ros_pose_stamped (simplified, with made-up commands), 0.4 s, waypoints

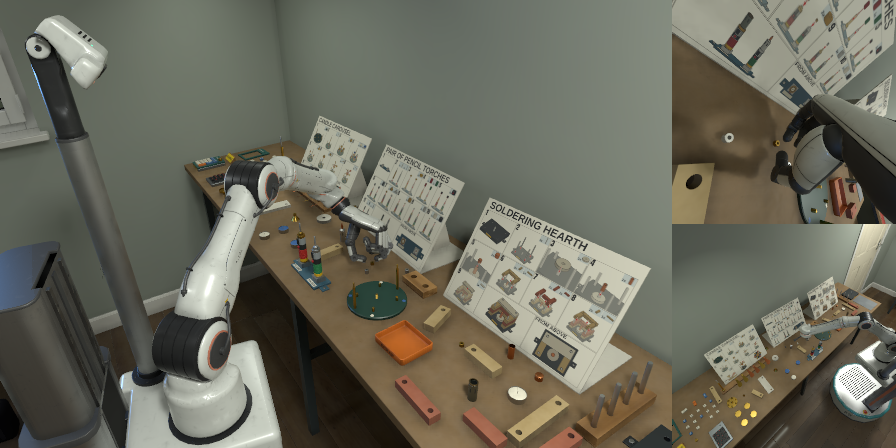R 581 424 15, -10 -36 -93, 96 -26 0, 9, tips 25 45 154, 25 89 156, 9 62 105, -14 57 93, -31 56 84. Base. Camera 153 -734 827, 24 85 -48, 95 -30 -7
pose: {position: {x: 0.5812, y: 0.4237, z: 0.0149}, orientation: {x: 0.781, y: 0.596, z: -0.150, w: 0.115}}
gripper: {position: 0.0092}
thumb: {thumb_x: 0.0246, thumb_y: 0.0447, thumb_z: 0.1542}
index: {index_x: 0.0250, index_y: 0.0887, index_z: 0.1564}
middle: {middle_x: 0.0090, middle_y: 0.0617, middle_z: 0.1050}
ring: {ring_x: -0.0137, ring_y: 0.0570, ring_z: 0.0935}
little: {little_x: -0.0306, little_y: 0.0557, little_z: 0.0844}
base: {forward: 0.0000, left: 0.0000, turn_left: 0.000}

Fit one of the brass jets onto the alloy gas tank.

pose: {position: {x: 0.5908, y: 0.4251, z: 0.0084}, orientation: {x: 0.781, y: 0.596, z: -0.148, w: 0.115}}
gripper: {position: 0.0091}
thumb: {thumb_x: 0.0247, thumb_y: 0.0451, thumb_z: 0.1542}
index: {index_x: 0.0256, index_y: 0.0882, index_z: 0.1563}
middle: {middle_x: 0.0087, middle_y: 0.0619, middle_z: 0.1045}
ring: {ring_x: -0.0137, ring_y: 0.0571, ring_z: 0.0936}
little: {little_x: -0.0301, little_y: 0.0555, little_z: 0.0843}
base: {forward: 0.0002, left: -0.0002, turn_left: 0.000}
